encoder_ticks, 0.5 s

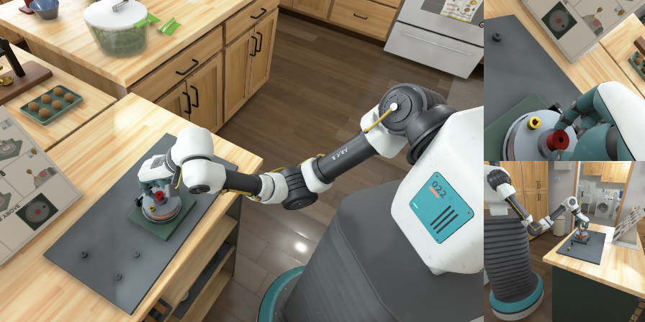R joints 27 11 103 -7 -96 25, 528 -335 97, 0 0 -100, 87 -50 0, 8, tips 10 31 124, 20 62 126, 7 45 70, -10 42 62, -22 40 56. Torso joints 365. Camera 505 149 798, -24 -59 -77, -95 31 6
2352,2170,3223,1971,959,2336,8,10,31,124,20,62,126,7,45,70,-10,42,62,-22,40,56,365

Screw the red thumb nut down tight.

2352,2169,3223,1970,959,2336,15,17,26,125,15,68,126,7,45,69,-10,41,61,-21,40,56,365
